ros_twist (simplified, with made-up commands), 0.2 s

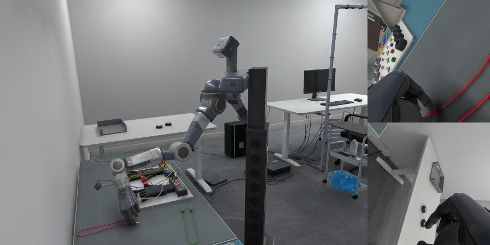R 321 -446 1072, 20 -61 -77, 95 31 0, 11, tips 15 28 124, 15 65 125, 6 44 74, -10 40 66, -21 39 60. L 319 680 776, -22 -12 -97, 56 -83 -2, 0, tips 14 -35 124, 17 -55 125, 6 -44 70, -10 -40 62, -21 -39 56. Base. Camera -264 1507 1451, 36 -90 -25, -93 -36 -4

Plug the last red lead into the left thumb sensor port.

right_twist: {linear: {x: 0.001, y: 0.005, z: 0.002}, angular: {x: 0.00, y: 0.00, z: 0.00}}
right_gripper: {position: 0.012}
right_thumb: {thumb_x: 0.000, thumb_y: 0.000, thumb_z: 0.000}
right_index: {index_x: 0.000, index_y: 0.000, index_z: 0.000}
right_middle: {middle_x: 0.000, middle_y: 0.000, middle_z: 0.000}
right_ring: {ring_x: 0.000, ring_y: 0.000, ring_z: 0.000}
right_little: {little_x: 0.000, little_y: 0.000, little_z: 0.000}
left_twist: {linear: {x: -0.005, y: 0.005, z: 0.088}, angular: {x: 0.00, y: 0.00, z: -0.09}}
left_gripper: {position: 0.000}
left_thumb: {thumb_x: 0.000, thumb_y: 0.000, thumb_z: 0.000}
left_index: {index_x: -0.002, index_y: -0.005, index_z: 0.003}
left_middle: {middle_x: 0.000, middle_y: 0.000, middle_z: -0.009}
left_ring: {ring_x: 0.000, ring_y: 0.001, ring_z: -0.009}
left_little: {little_x: -0.001, little_y: 0.000, little_z: -0.005}
cmd_vel: {linear: {x: 0.000, y: 0.000}, angular: {z: 0.00}}
